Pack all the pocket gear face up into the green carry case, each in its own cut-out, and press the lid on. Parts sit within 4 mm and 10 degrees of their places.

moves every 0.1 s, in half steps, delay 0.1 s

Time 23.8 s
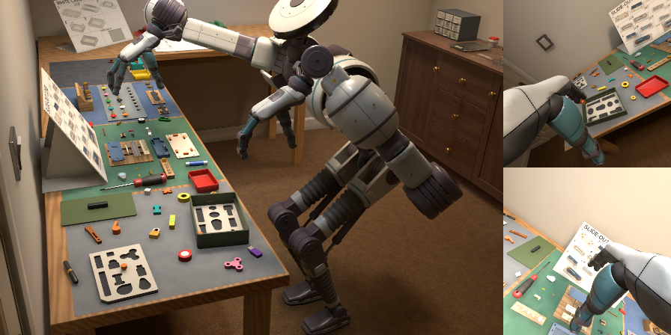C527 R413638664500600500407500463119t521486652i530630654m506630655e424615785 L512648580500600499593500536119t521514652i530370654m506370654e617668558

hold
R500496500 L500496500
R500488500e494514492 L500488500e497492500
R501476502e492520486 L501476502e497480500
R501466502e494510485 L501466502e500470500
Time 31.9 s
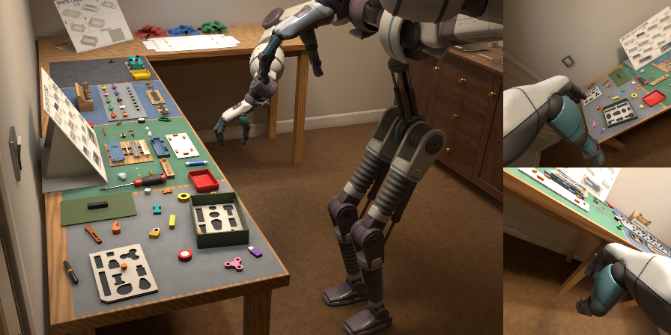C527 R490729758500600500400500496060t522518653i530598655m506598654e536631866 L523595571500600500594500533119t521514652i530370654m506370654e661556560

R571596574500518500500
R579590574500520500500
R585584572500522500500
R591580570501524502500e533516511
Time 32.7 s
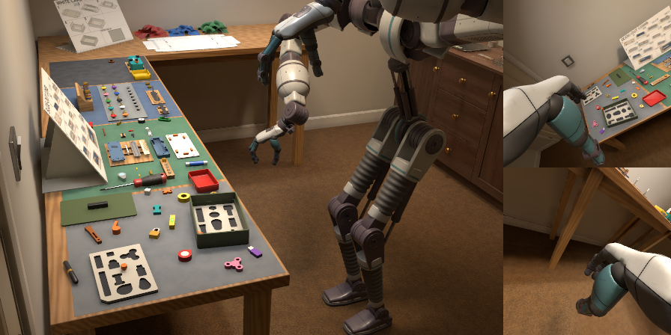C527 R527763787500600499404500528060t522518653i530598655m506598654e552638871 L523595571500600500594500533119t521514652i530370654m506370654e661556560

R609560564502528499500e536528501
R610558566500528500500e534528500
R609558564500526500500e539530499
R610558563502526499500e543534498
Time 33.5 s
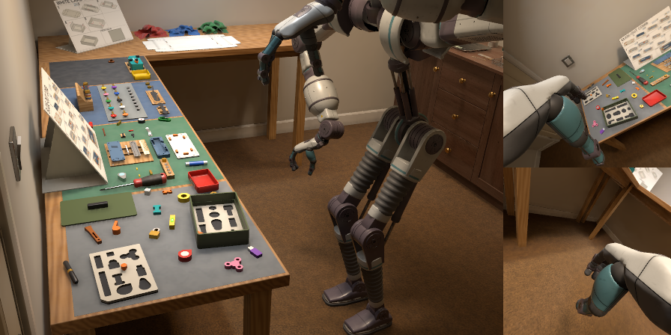C527 R568785811500600499420500560060t522518653i530598655m506598654e567648871 L523595571500600500594500533119t521514652i530370654m506370654e661556560

R542524524502512499500
R521512512
R506504505
R500500500
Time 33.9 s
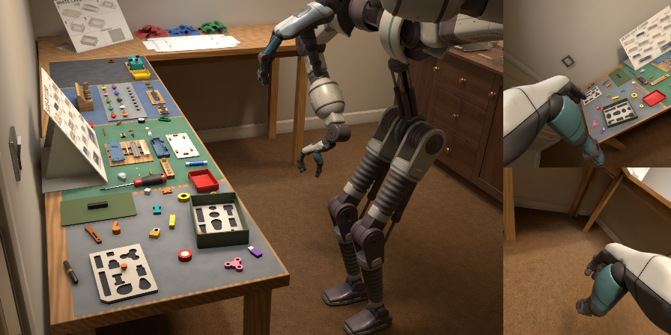C527 R576789816500600500424500565060t521518653i530598655m506598654e571651870 L523595571500600500594500533119t521514652i530370654m506370654e661556560

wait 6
Lm500501500
Li498500500m500515501
Li495500500m500553484
Li493500499m502569455
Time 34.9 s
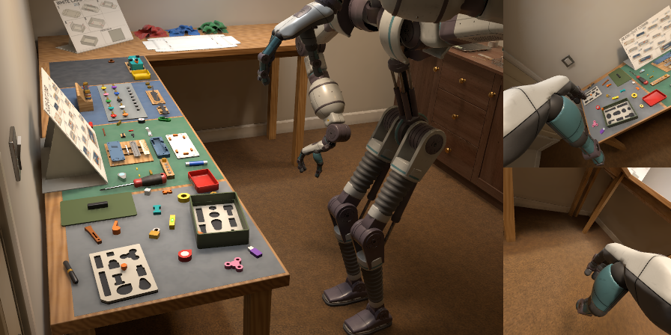C527 R576789816500600500424500565060t521518653i530598655m506598654e571652870 L523595571500600500594500533119t521514652i529370654m506374655e661555560

Li494500499m503552446
Lm502522461
Lm501505484
Lm500502492
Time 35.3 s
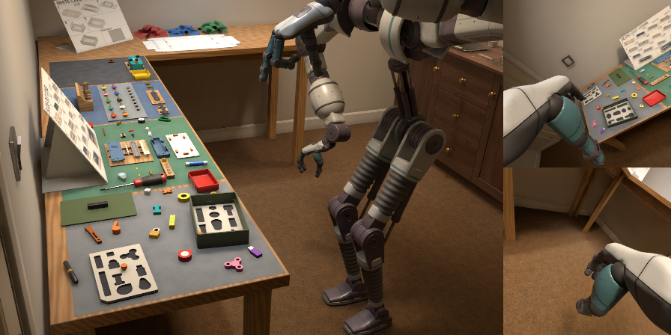C527 R576789816500600500424500565060t521518653i530598655m506598654e571651870 L523595571500600500594500533085t521514652i522371653m508445599e661555560

Lm500500495
hold
hold
hold
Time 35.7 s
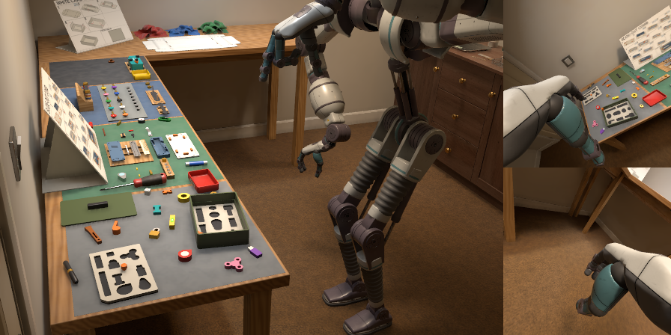C527 R576789816500600500424500565060t521518653i530598655m506598654e571651870 L523595571500600500594500533085t521514652i522371653m508446593e661555560

hold
L500522497500504500500t500497501i500510502
L502548496500510500500t500494501i500514502
L504580492500514500500t500491501i500515501
L506600491500518500500t500490500i500512500
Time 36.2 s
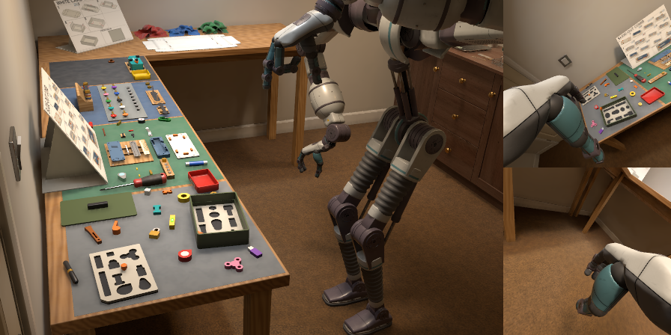C527 R576789816500600500424500565060t521518653i530598655m506598654e571651870 L523603570500600500596500528072t522507653i522385654m508446593e662563558

L506620491500520500500t500490500i500505500
L504630492500522500500t500490500i500503500
L504634492500524500500t500496501i500505501m500500499
L506632491500524500500t500491501i500512500m500500496
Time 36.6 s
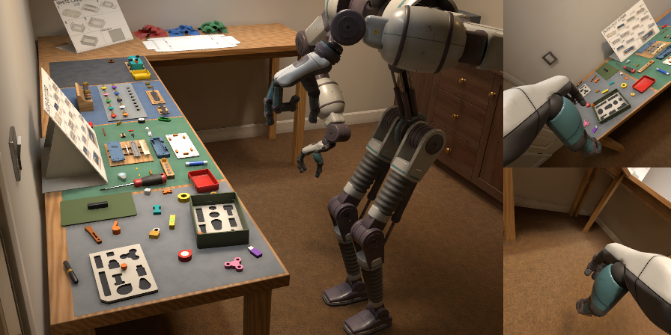C527 R576789816500600500424500565060t521518653i530598655m506598654e571651870 L525629568500600500599500512057t522496653i522392655m508446593e663586555

L506632491500524500500t500497500i499500500m501500500e508600504
L504630492500522500500t500497500i500501500m500500501e506564505
L500612497500518500500t500501499i500493500e501518502
L496594505500516500500e494530502
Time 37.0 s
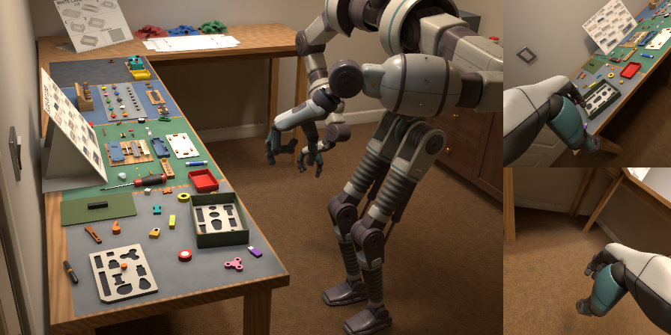C527 R576789816500600500424500565060t521518653i530598655m506598654e571652871 L525655567500600500600500497052t522492654i522395655m508446593e665600556

L491584509498514501500
L480594527500512500500i500499500
L466600545500510500500
L448586571500508500500
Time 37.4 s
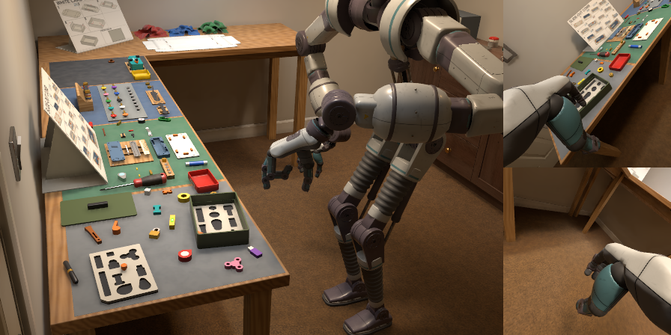C527 R576789816500600500424500565060t521518653i530598655m506598654e572651870 L522674571500600500599500488054t522493653i521391655m508446593e660620558

L434564590500502500500
L427538603498496501500
L423520608498490501500
L423506608498488501500
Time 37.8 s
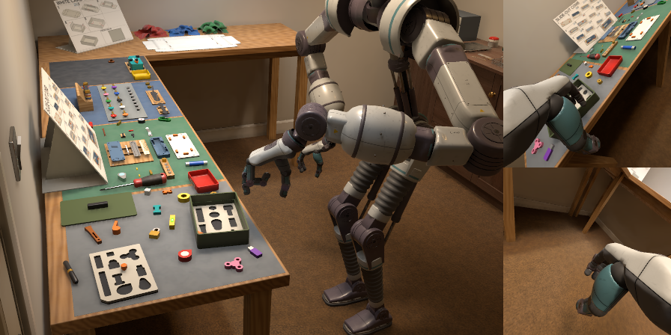C527 R576789816500600500424500565060t521518653i530598655m506598654e571651870 L507684591500600500599500490054t522493653i521391655m508446593e643644565

L421502609500488500500
L421498609500488500500
L423500611498488501500
L424498610498488501500
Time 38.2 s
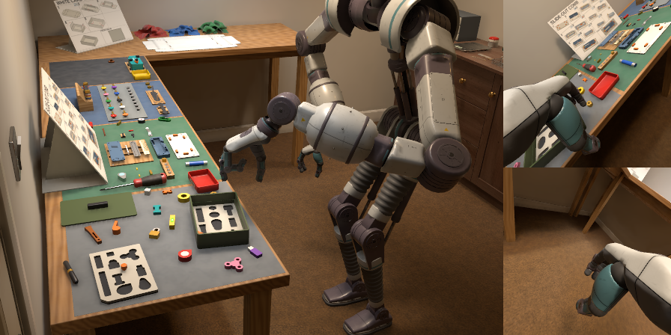C527 R576789816500600500424500565060t521518653i530598655m506598654e571651870 L491684613500600500600500499054t522493653i521391655m508446593e620660575

L424500610498488501500
L423498608498486501500
L423500608498486501500
L424498610498488501500
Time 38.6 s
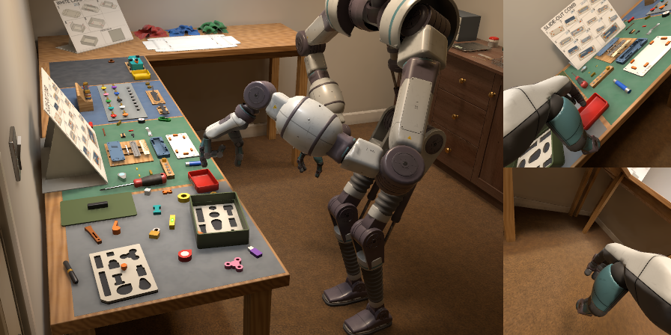C527 R576789816500600500424500565060t521518653i530598655m506598654e571651870 L475684635500600500600500509054t522493653i521391655m508446593e597670590

L426500609500488500500
L432504600498490501500e409526586
L441510585498492501500e429522579
L458520561498494501500
